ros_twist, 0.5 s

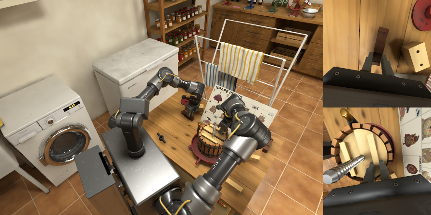R 574 15 970, -6 19 -98, 97 25 -1, 15. L 604 337 834, -3 20 -98, 99 13 0, 24. Base. Camera -53 -415 1825, 36 64 -68, 84 -53 -6

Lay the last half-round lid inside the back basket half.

right_twist: {linear: {x: 0.001, y: 0.000, z: -0.024}, angular: {x: 0.00, y: 0.00, z: 0.00}}
right_gripper: {position: 0.000}
left_twist: {linear: {x: 0.000, y: 0.000, z: 0.000}, angular: {x: 0.00, y: 0.00, z: 0.00}}
left_gripper: {position: 0.024}
cmd_vel: {linear: {x: 0.000, y: 0.000}, angular: {z: 0.000}}
